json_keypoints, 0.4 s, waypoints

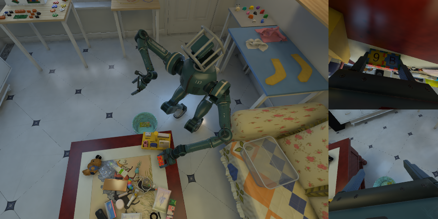R 410 -332 748, 52 -53 -67, -71 -71 1, 110. L 644 179 527, 60 -39 -70, 54 84 0, 74. Base. Camera 864 367 1738, -41 -33 -85, -67 74 3
{"right": {"points": [347.8, -268.0, 828.6, 456.4, -285.7, 747.9, 364.4, -377.3, 748.7]}, "left": {"points": [571.7, 225.6, 610.9, 669.4, 218.5, 527.2, 618.9, 139.3, 527.7]}, "base": [0.0, 0.0, 0.000]}

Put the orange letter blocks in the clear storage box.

{"left": {"points": [571.3, 225.9, 619.0, 664.7, 212.2, 535.3, 622.8, 146.4, 535.7]}, "base": [0.1, 0.1, 0.000]}
